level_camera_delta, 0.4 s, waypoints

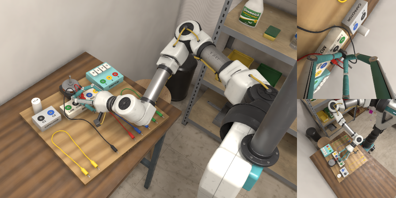R -175 880 778, -73 45 52, -40 -89 21, 9, tips 0 -22 200, 5 1 196, -5 0 196. Camera 1807, 10 74 67, 99 -13 0

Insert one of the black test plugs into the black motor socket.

R506533496500500500503i487498495m513499495
